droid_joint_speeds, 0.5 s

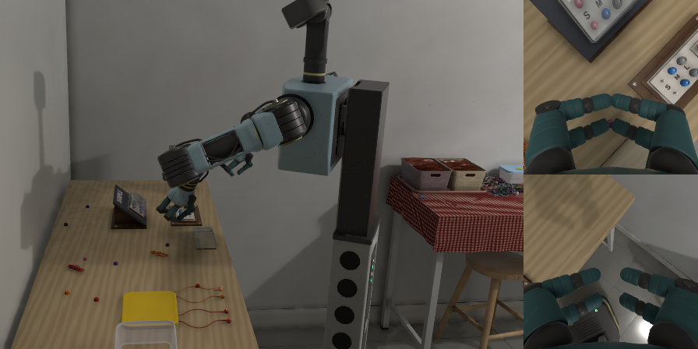R joints 54 89 -84 126 -136 58 -12, 411 -391 83, 38 -17 -91, -42 -91 0, 21, tips 19 -19 109, 19 18 109, -19 18 109, -19 -18 109. L joints 64 29 -96 105 -140 68 -23, 460 25 41, 39 -14 -91, -34 -94 -1, 0, tips 19 7 108, 19 -6 108, -19 -9 109, -19 9 109. Torso joints 742. Base. Camera -306 1766 765, 26 -92 -29, -96 -28 6

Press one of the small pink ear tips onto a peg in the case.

[0.00, 0.00, 0.00, 0.00, 0.00, 0.00, 0.00, 0.81, 0.000, 0.000, 0.000, 0.000, 0.000, 0.000, 0.000, 0.000, 0.000, 0.000, 0.000, 0.000, -0.02, -0.58, 0.00, -0.52, 0.06, -0.02, -0.09, 1.00, 0.000, 0.001, 0.001, 0.000, 0.000, 0.001, 0.000, 0.000, 0.000, 0.000, 0.000, 0.000, 0.000, 0.000, 0.000, 0.000]
